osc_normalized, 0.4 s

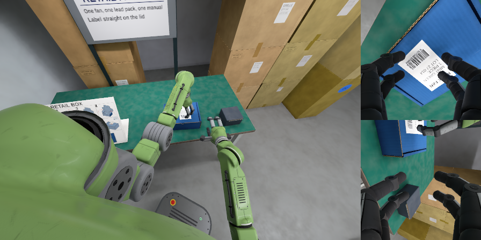R 535 57 185, 77 46 -44, 38 23 90, 43, tips 19 -30 146, 18 29 146, -18 29 146, -18 -29 147. L 586 250 127, 0 0 -100, 25 97 0, 57, tips 18 40 147, 18 -33 147, -18 -36 147, -18 39 148. Base. Camera 101 33 787, 52 26 -82, 44 -90 0

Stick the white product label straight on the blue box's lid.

[-0.013, 0.003, 0.007, 0.000, 0.000, 0.000, 0.21, 0.000, 0.000, 0.000, 0.000, 0.000, 0.000, 0.000, 0.000, 0.000, 0.000, 0.000, 0.000, -0.084, 0.259, 0.352, 0.000, 0.000, 0.000, -0.12, 0.004, -0.015, 0.001, 0.000, -0.014, 0.002, 0.000, 0.006, 0.003, 0.000, -0.034, 0.004, 0.000, 0.000, 0.000]
